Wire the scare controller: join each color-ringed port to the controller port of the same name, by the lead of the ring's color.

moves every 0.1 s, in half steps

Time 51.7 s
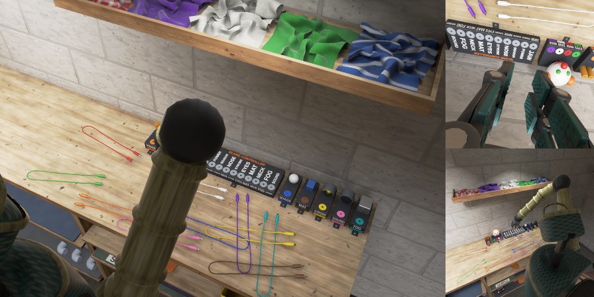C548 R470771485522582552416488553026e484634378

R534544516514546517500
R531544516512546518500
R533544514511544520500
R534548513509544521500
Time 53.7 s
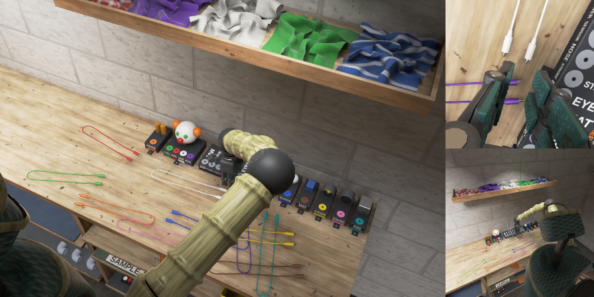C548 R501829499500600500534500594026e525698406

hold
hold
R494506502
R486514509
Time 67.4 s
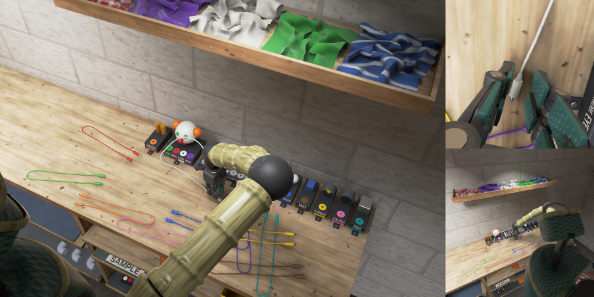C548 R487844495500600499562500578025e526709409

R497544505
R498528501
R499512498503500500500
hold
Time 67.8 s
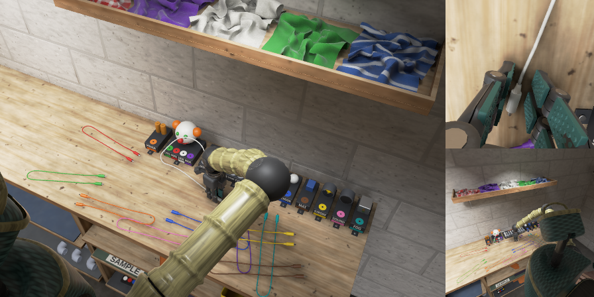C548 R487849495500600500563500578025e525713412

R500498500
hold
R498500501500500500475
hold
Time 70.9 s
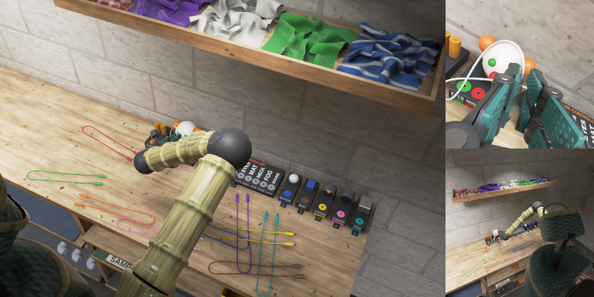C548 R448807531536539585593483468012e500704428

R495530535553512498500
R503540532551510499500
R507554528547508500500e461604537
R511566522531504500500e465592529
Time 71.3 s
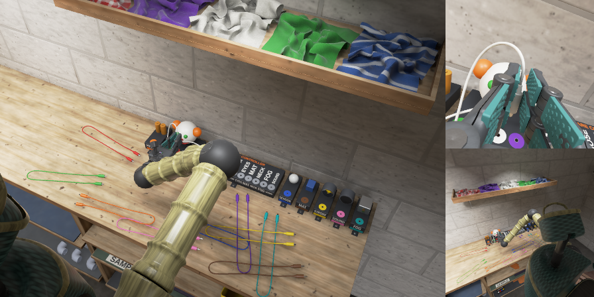C548 R448815538542506591591498458012e493725437

R511572520513502500500
R510558512
R508538506
R505520503
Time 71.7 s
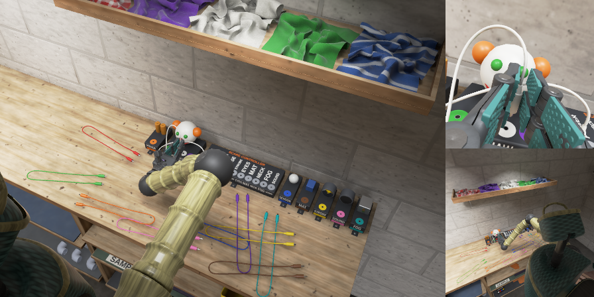C548 R449827541543501590590501457012e489738439

hold
hold
hold
hold
R500500500502500499500
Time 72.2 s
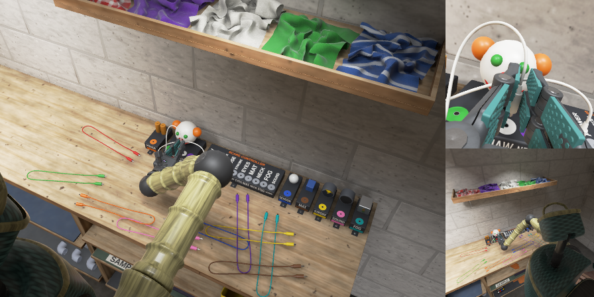C548 R449828541543501590590500457012e489738439

hold
R500502500
hold
R500500500
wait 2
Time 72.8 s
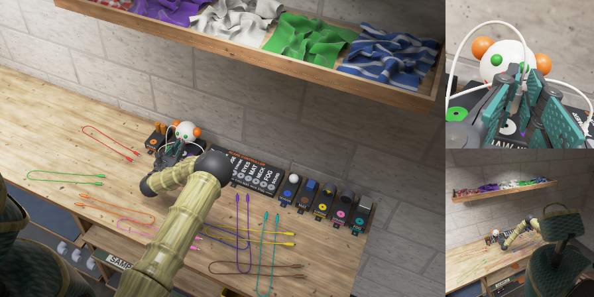C548 R449828542543500590590500457012e489739440

R503506503
R504516507
R504526507
R502530509
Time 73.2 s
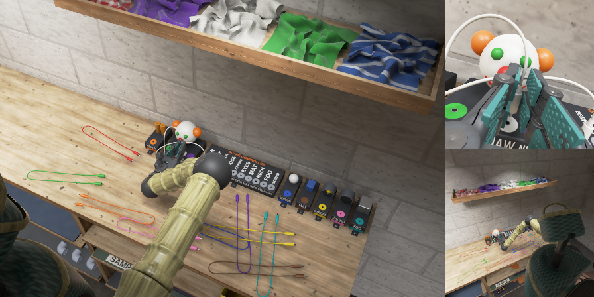C548 R450831543543499590590501457012e488741440

R504532507
R504530507
R504520507
hold
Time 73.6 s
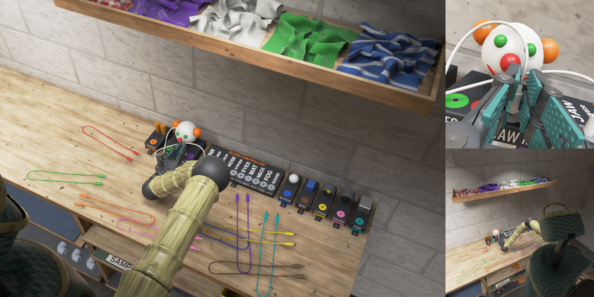C548 R450835543543499590590501457012e487745440

hold
hold
R503508503
R503510503
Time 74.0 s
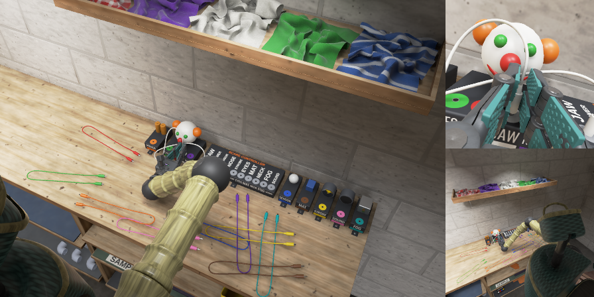C548 R450835543543499590590501457012e487745440

R503516503
R503524503
R503528503
R503530503
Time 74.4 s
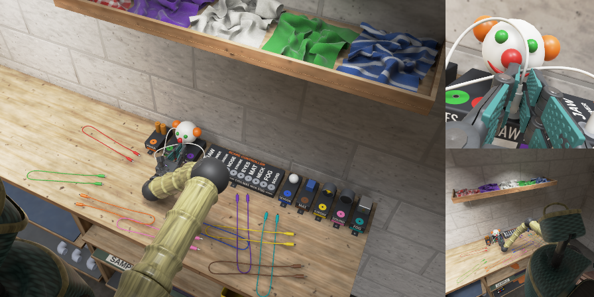C548 R450836543543498590590501457012e487747440

hold
hold
R503516503
R503510503
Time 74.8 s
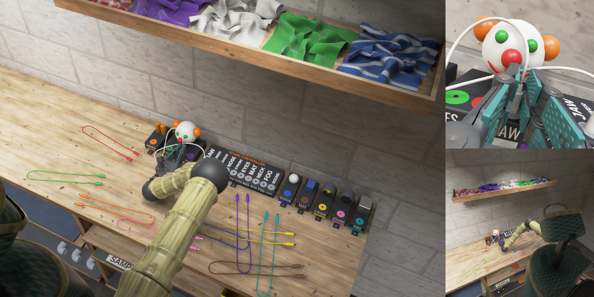C548 R450836543543498590590500457012e486747440

R503502503
R503496503
hold
hold
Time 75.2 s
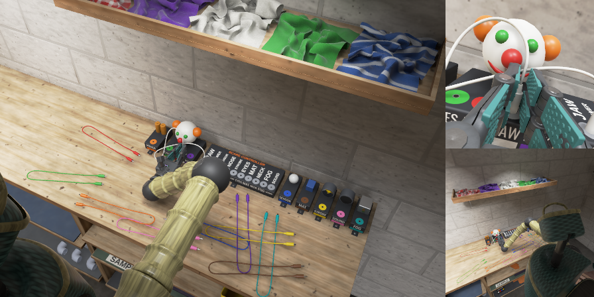C548 R450836543542499591591500458012e487746440

R503494503496502501510
hold
hold
hold
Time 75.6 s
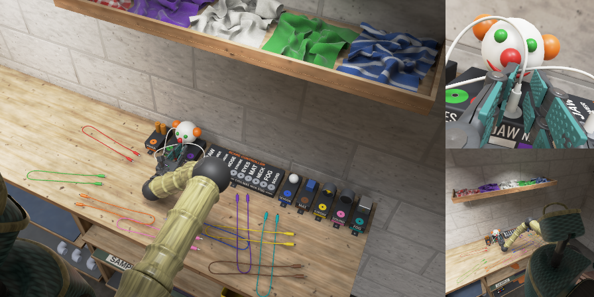C548 R450836543543500590590500457021e487746440

R499494498
R494494489
R486492473499498498500e500478500
R477486454492492494500
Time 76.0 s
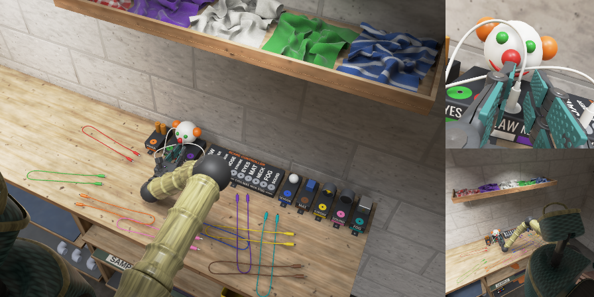C548 R448835539541501591591498459022e488744440

R479476453484486487500
R488472463473478480500
R497470471468470477500
R503470472467468476500
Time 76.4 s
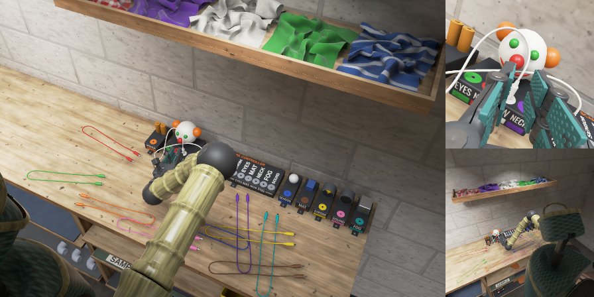C548 R446829531525515596595478478022e492727437

R506472472468466474500
R510474471470466476500
R517476468470464476500e513396463
R522478467470462476500e511400460
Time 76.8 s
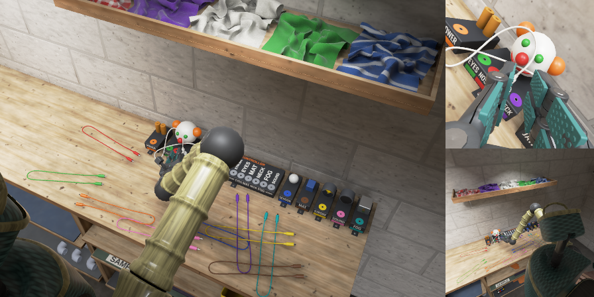C548 R449824524504533594590459510022e496705431

R526478466472462476500e516410456
R530480465474462475500e513416456
R535484464476462474500
R536486465477462472500
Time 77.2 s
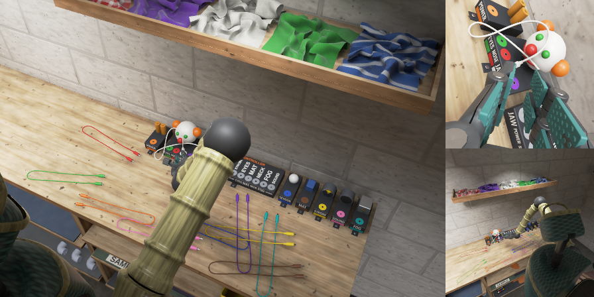C548 R456820516487551585574447543022e499687421

R540488464479462471500
R546490465480462470500
R549494465482462468503
R549496465483462470500
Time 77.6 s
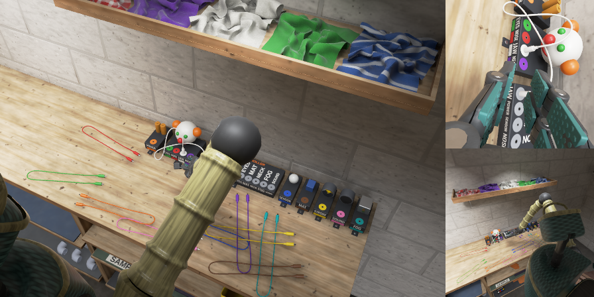C548 R466818509477566572544441568025e504677412

R549496468485462469500
R550498469485460469500
R550500472485460469500
R552502472485462469500
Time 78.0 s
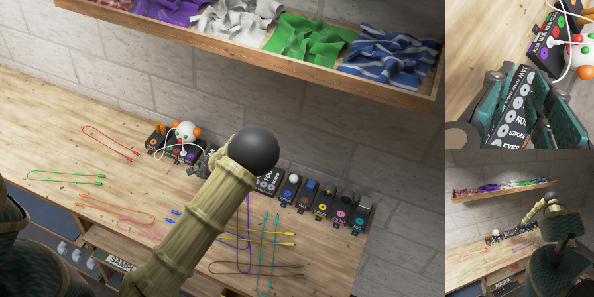C548 R476818502475579557508443582025e513675403

R552504472486462470500
R549504475486460470500e561530458
R549508478484460472500
R550510479484460474500
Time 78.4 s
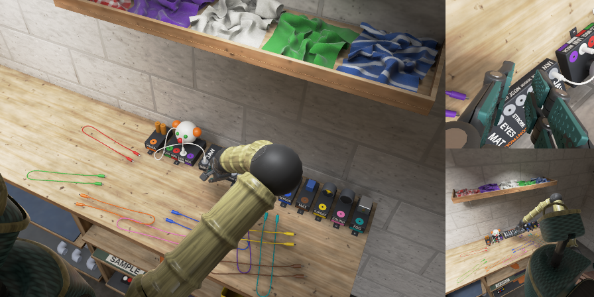C548 R488819497479589540470455584025e526681394

R547510482485458476500
R545510486485456479500
R542512488485456479500
R539514491486456480500e517534502
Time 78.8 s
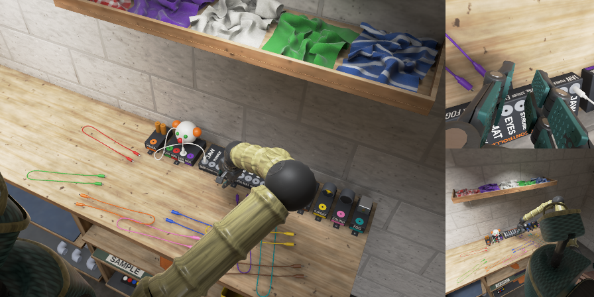C548 R498822493483596524437471572025e534690390

R535514495486454483500e514536507
R533516496486454483500e507532512
R531516500487452485500
R528516503489452486500
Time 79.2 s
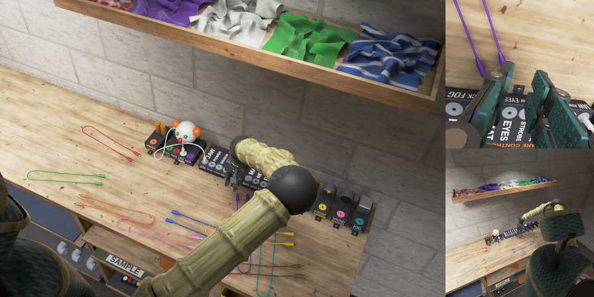C548 R506825493489599509413486547025e536697392

R524516507491452486500
R520518509494452487500
R517516512495454488500e491522523
R513516510495460488500e491520520
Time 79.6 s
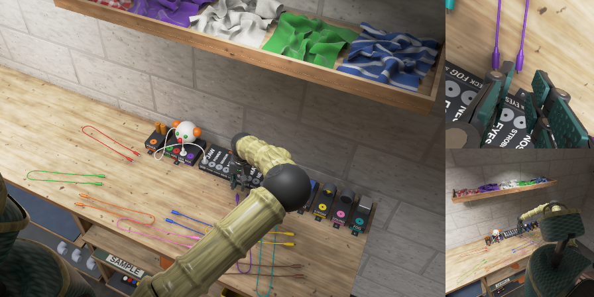C548 R510829495496600502401496513025e534702397

R509512508497468490500
R505506506498480494500
R501502504500490497500
hold
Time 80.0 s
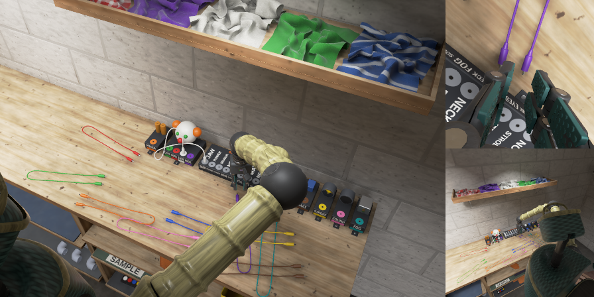C548 R511831496500600500400500500025e533704400

R500500500
R500498500500500500500
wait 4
R497500500
hold
hold
hold
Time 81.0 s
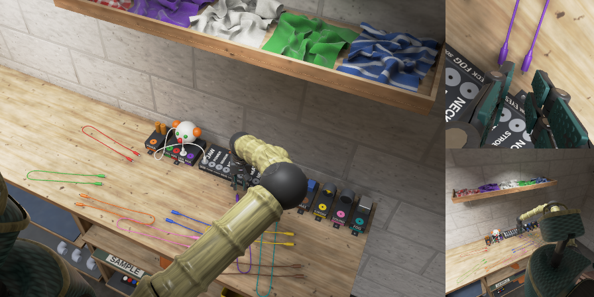C548 R511831496500600500400500500025e533704400

R498508494
R494520487
R490538475499502498500
R488554466499504498500e506516501
